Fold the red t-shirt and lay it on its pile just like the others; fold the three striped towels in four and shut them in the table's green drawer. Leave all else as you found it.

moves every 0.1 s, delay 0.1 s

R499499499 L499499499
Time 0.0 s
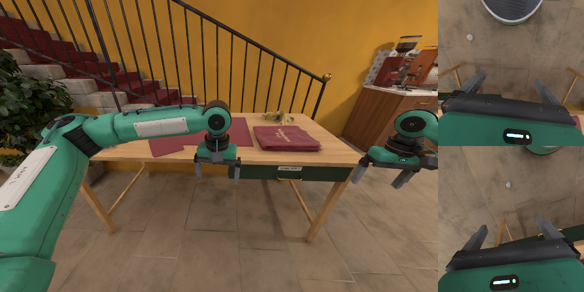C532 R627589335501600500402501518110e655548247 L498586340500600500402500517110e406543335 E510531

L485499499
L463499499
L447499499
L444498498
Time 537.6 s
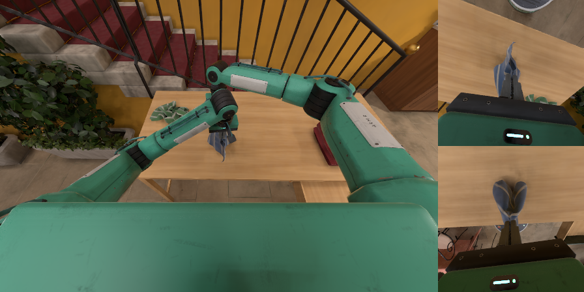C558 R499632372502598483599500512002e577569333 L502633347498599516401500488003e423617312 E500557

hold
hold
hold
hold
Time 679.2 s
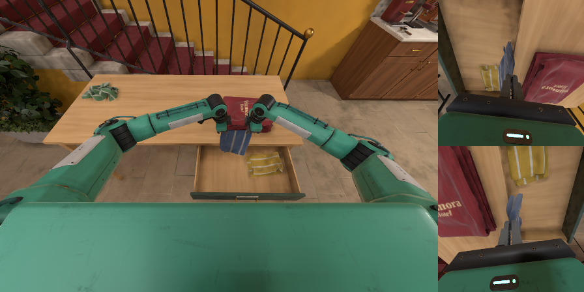C558 R537657372488598516499516401004e615604302 L507657372521597516501484599004e413600322 E500557

R499514502 L499514502
R499513500501500500500 L499513500e503503499
R499513499 L499513499e503503499
R499513500 L500513500e503505498
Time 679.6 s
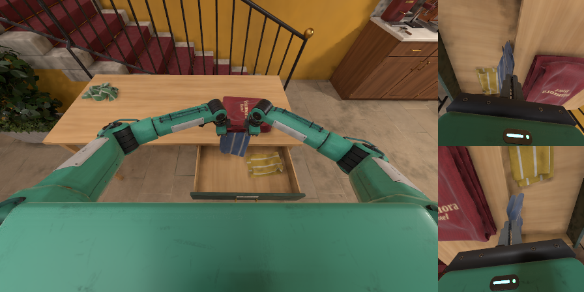C558 R537662373488598517499517402004e614606302 L507663374521596516501483599004e414601321 E500557

R500513500 L500513500e504505498
R500513500 L499513500501500500500
R500513499 L499512499
R499509494 L499509494
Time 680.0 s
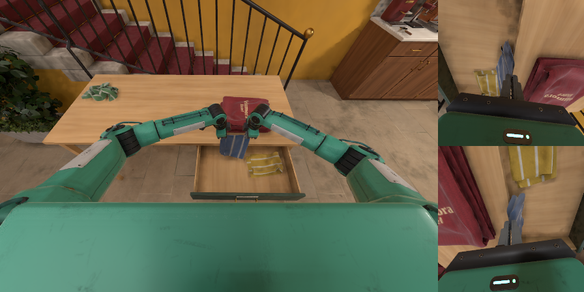C558 R537669373488598517499517401004e613608301 L507669374521596517501482598004e415603320 E500557

R499503488 L499504489
R500501486 L499502486
R500502486 L500501485
R499502486 L500502486
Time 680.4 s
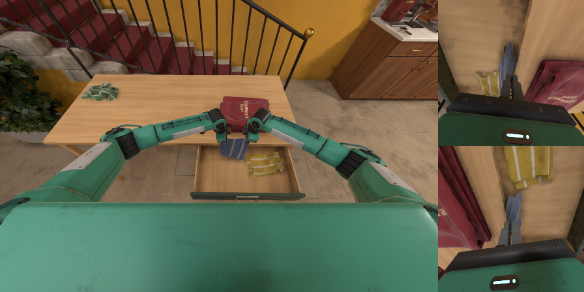C558 R537671368488598518499518402004e614610298 L507672369521596517501482598004e413606318 E500557

R500502486 L500502486
R500502486 L499503486
R500502486 L499502486
R499503485 L499503485
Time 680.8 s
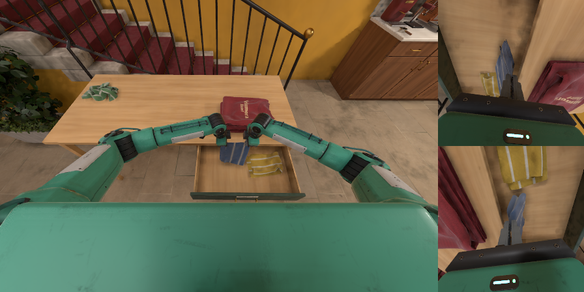C558 R537672363488598518499518402004e617611295 L507673363521596517501482598004e411608316 E500557

R499504485 L500504485
R500504485 L500504485
R500504485 L500504485
R499504484 L499504485
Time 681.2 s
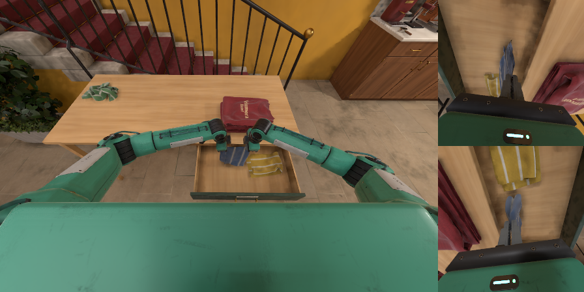C558 R537674357488598518499518402004e618612293 L507675358521596517501482598004e410609315 E500557

R500504485 L500503485
R500504485 L500504485
R500504485 L500505485
R500505484 L499506484
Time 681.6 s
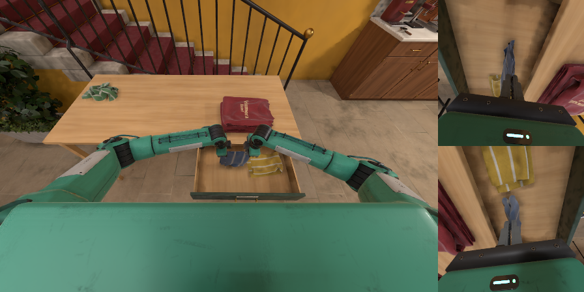C558 R537677351488598517499517402004e620613289 L508677352521596517501482598004e409612313 E500557

R500507484 L499507484
R499508484 L500508484
R499508484e502501496 L500508484
R500509484 L499508484
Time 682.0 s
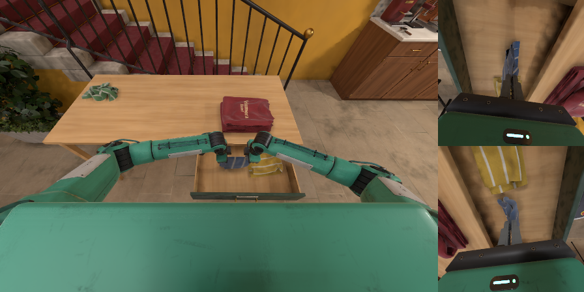C558 R537680344488598517499517402004e622614286 L508681345521596517501482598004e408614311 E500557

R500508485 L499507486
R499504490 L500505490
Le501498502
hold
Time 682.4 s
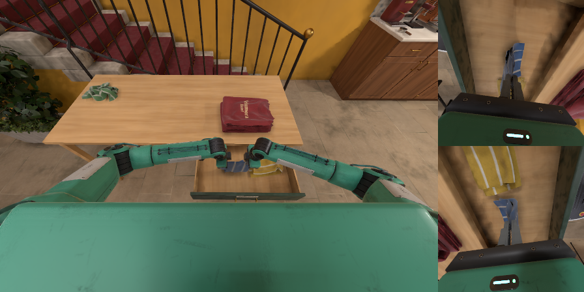C558 R537683340488598518499518402004e623615283 L508684340521596517501482598004e407617308 E500557

hold
hold
hold
hold
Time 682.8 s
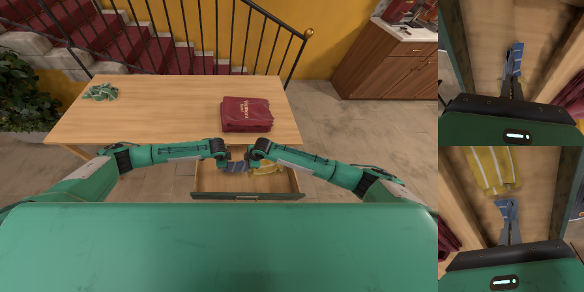C558 R537683340488598517499517402004e623615283 L508684340521596517501482598004e407616309 E500557

hold
R499499499
hold
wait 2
R499506493 L499506493
